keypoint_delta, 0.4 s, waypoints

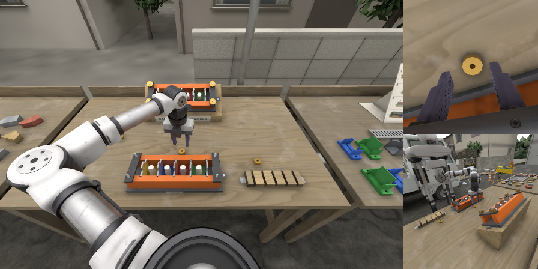R -89 509 459, 0 100 0, 99 0 -13, 45. Base. Head 0 45. Camera 573, 0 71 71, 100 0 0

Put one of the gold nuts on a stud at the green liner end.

R500550492501501501501501498 B500500500
